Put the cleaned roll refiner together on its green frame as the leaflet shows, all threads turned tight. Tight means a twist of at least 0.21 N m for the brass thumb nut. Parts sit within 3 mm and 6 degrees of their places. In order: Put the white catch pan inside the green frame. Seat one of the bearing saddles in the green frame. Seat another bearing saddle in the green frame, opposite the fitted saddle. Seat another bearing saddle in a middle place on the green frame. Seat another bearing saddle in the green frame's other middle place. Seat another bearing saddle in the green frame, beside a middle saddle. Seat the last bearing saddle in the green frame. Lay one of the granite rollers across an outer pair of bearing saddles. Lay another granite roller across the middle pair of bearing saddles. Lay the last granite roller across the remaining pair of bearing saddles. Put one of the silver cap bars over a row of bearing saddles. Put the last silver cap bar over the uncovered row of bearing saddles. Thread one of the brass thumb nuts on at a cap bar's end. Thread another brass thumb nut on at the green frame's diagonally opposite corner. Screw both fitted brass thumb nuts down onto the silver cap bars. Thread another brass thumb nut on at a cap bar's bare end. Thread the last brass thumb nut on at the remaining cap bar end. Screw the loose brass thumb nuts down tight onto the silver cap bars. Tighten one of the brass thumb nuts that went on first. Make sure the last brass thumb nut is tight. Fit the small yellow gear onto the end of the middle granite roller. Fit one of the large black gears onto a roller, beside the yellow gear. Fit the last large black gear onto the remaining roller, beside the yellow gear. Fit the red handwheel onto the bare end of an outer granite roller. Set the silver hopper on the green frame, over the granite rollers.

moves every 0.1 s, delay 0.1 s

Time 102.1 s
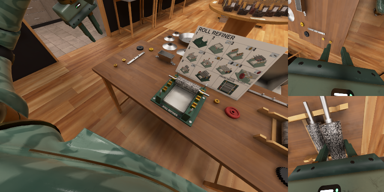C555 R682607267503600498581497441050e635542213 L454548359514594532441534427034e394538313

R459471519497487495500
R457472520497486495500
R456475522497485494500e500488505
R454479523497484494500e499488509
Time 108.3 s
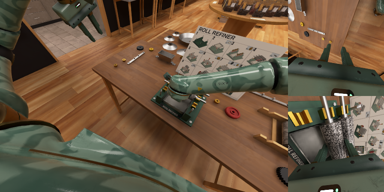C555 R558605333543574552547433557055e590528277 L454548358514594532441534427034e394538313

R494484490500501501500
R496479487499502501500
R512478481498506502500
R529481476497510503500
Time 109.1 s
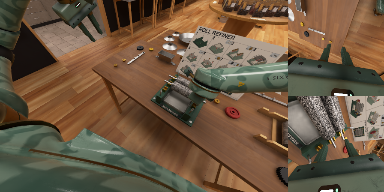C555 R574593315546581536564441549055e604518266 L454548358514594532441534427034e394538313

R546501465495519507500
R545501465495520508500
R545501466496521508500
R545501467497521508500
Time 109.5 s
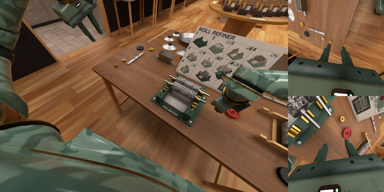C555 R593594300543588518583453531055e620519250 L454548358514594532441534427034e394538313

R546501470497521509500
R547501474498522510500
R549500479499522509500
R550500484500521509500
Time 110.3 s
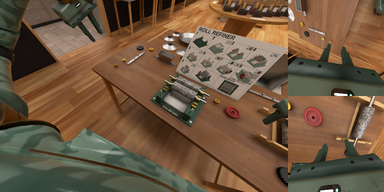C555 R637595283518598495595482473055e634527215 L454548358514594532441534427034e394538313

R551500492503518507500
R551500492503517506500
R550501493504515505500
R547503494504513504500
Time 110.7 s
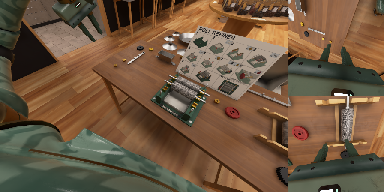C555 R659595279505600497586494449055e635530212 L454548358514594532441534427034e394538313

R536507496503509503500
R523511498501506501500
R511510499501503500500
R503505500501502500500
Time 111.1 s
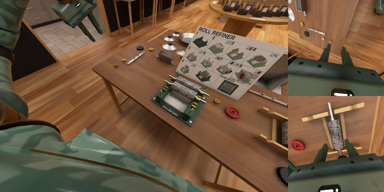C555 R673599277500600500578500438055e635533216 L454548358514594532441534427034e394538313

R500502500
hold
hold
hold
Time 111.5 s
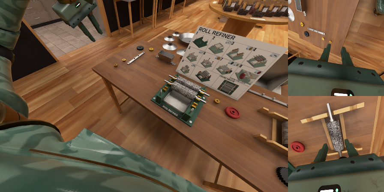C555 R673600277500600501578500437055e635534216 L454548358514594532441534427034e394538313

hold
R499512499500500500511
R498526498
R498536498
R499538499
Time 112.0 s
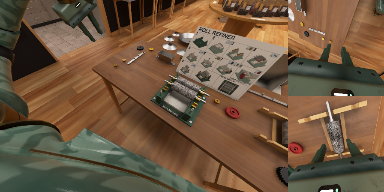C555 R673605277500600500578500437066e635536217 L454548358514594532441534427034e394538313

R499532499
R499523500
R500512499e499501504
Re500497503
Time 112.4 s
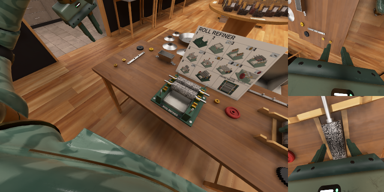C555 R673619277500600500578500437066e635542219 L454548358514594532441534427034e394538313

R500499500
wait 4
R500499500
hold
hold
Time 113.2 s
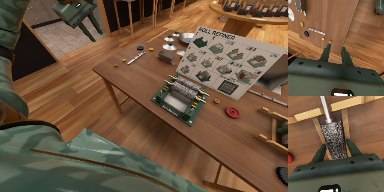C555 R673621277500600501578500437066e634542220 L454548359514594532441534427034e394538313

hold
R499500500500500500460
R500500500500500500460
R500500500500500500460
R500499500500500500490
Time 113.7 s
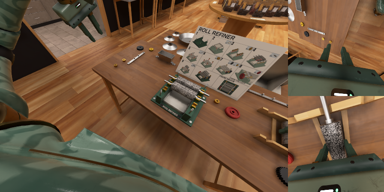C555 R673621277500600500578500437049e634542220 L454548359514594532441534427034e394538313

R500495500500500500490
R500488500500500500490
R500478500
R499471500
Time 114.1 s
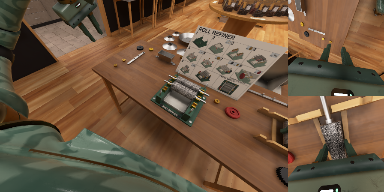C555 R673618277500600500578500437050e634541220 L454548358514594532441534427034e394538313

R499472500
R499484500500500500500
R499494500
hold
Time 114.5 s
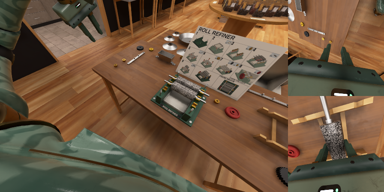C555 R673611277500600500578500437050e635537218 L454548359514594532441534427034e394538313

hold
hold
hold
R499496499
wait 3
R489489503499497499500
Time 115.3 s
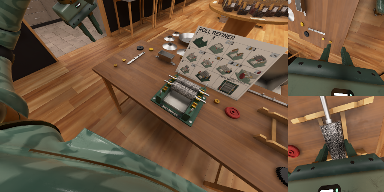C555 R673611277500600500578500437050e635537218 L454548358514594532441534427034e394538313

R479481506498494498500
R469474509498491496500
R463471511497488496500
R459469512497486495500
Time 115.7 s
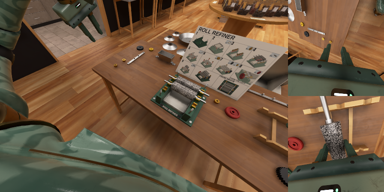C555 R663603280505600498584495446050e635534216 L454548359514594532441534427034e394538313

R457470514497484494500
R454475515497483493500
R452480516497482492500
R451486516497481492500
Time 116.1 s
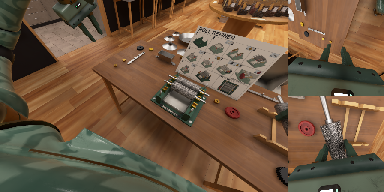C555 R644593287516599495593483468050e634528217 L454548359514594532441534427034e394538313

R451490516497481492500
R451494517499480491500
R450495518500479491500
R450496517500479491500
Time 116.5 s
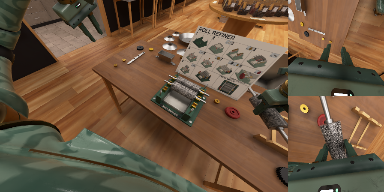C555 R623591294530595499595470497050e631523227 L454548358514594532441534427034e394538313

R450496517501480491500
R450496518502480491500
R450496519502480491500e476488538
R450496519503480491500e473488537
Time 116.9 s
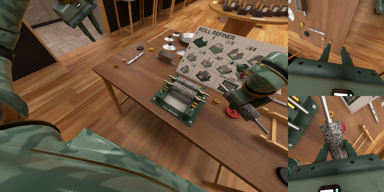C555 R601590303542590512586456525050e625519242 L454548359514594532441534427034e394538313

R450496519504480492500e470491536
R449496518504481493500e468492534
R449497518505482493500
R449499518505483493500
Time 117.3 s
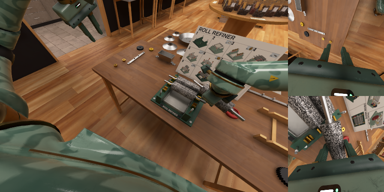C555 R579590311547583530569445546050e611515258 L454548358514594532441534427034e394538313

R449501518505484494500
R450504518505486496500
R454506517504488496500
R465506512503491497500
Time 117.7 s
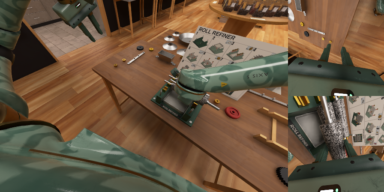C555 R557592319545577546553436556050e595515271 L454548358514594532441534427034e394538313

R477505507503495499500
R490504503502498500500
R498502500
R500500499
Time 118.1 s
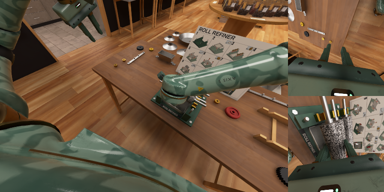C555 R549596323543575551547433558050e585518277 L454548358514594532441534427034e394538313

R500498499
hold
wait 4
R500497498
hold
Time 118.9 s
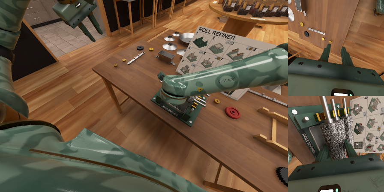C555 R549596323543575551547433558050e585519277 L454548358514594532441534427034e394538313

hold
hold
R500499500
R501500500501499499500
R500501500
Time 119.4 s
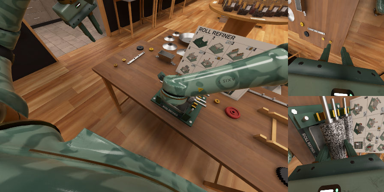C555 R549596323543575551547433558050e585519277 L454548358514594532441534427034e394538313

R500501499
R500504499500500500500
R500507499
R499509498
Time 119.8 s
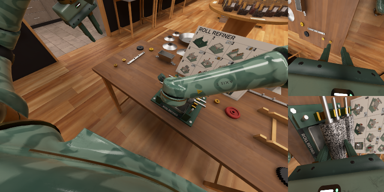C555 R549599323542574552547433558050e585521278 L454548358514594532441534427034e394538313

R499509498
R499509498
R499508499
R499504499
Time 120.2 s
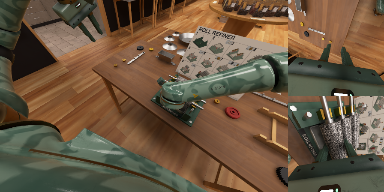C555 R549604323542574552547433558050e585524278 L454548358514594532441534427034e394538313

hold
hold
hold
hold
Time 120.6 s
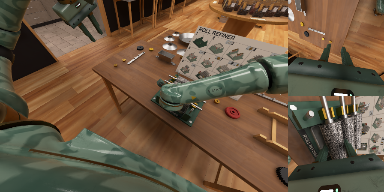C555 R549605323543574552547433557050e584525279 L454548358514594532441534427034e394538313

hold
R500500499500500500510
R500500499500500500505
hold
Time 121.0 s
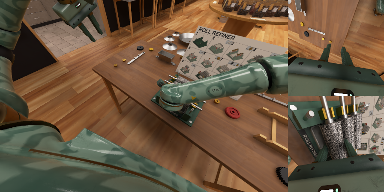C555 R549605323543574552547433557060e584525279 L454548359514594532441534427034e394538313

hold
R500499499
R498496497
R496491493
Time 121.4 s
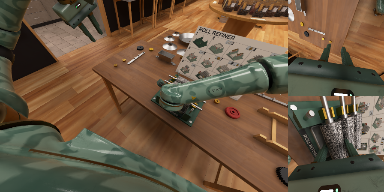C555 R549605323543574552547433557055e584525279 L454548359514594532441534427034e394538313

R494486490
R495482488
R506476486
R520471484
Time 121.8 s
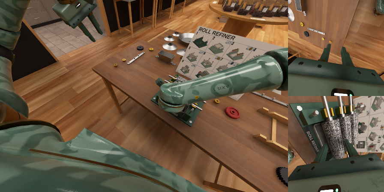C555 R549597318543574552547433557055e586518277 L454548358514594532441534427034e394538313

R529468481
R532468479499500500500
R535473477
R539481475
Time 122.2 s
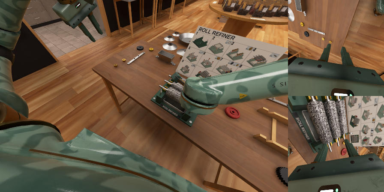C555 R560585310542574552547433558055e596510269 L454548359514594532441534427034e394538313

R543489476
R546495479
R548499486
R549500494
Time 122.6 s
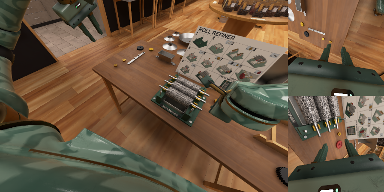C555 R579581301542574552547433558055e613505251 L454548359514594532441534427034e394538313

R550501502
R549503507
R547511508
R544519508
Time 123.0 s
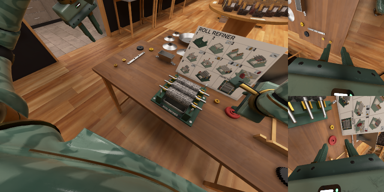C555 R601582302542575552547433558055e626510232 L454548359514594532441534427034e394538313

R537527506
R530531505e512530489
R522530503e508529493
R515524501e505519496
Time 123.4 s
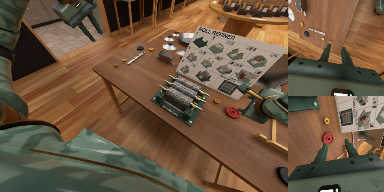C555 R616594304542575551547433558055e632521224 L454548358514594532441534427034e394538313

R507513500e501508500
hold
hold
hold
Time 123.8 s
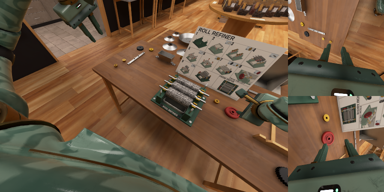C555 R619600305543574552547433558055e633527224 L454549359514594532441534427034e394539313

hold
hold
B501500500
B503501500
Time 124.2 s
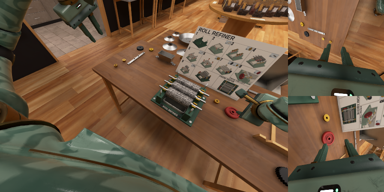C555 R619600305543574552547433558055e633527224 L454549359514594532441534427034e394539313

B507503500
B511504500
B514505500
B517506500
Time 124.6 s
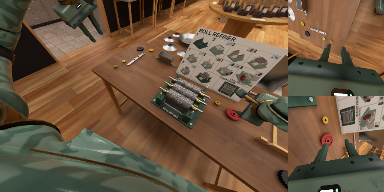C555 R619600305543574552547433558055e633527223 L454549359514594532441534427034e394539312

R500500500 B519507499
B522508499
B524509500
B525510500
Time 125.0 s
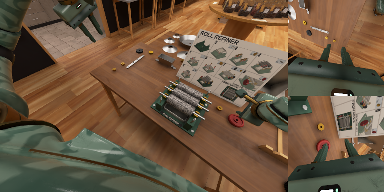C555 R619600305543574552547433558055e633527223 L454549359514594532441534427034e394539312

B526510500
B527510500
B527510500
B527510499
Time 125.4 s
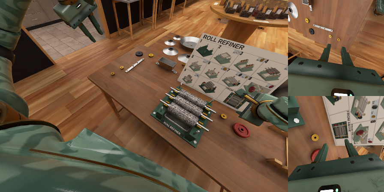C555 R619600305543574552547433558055e633527222 L454549359514594532441534427034e394539312

B526509499
B524509500
B522508500
B520507500
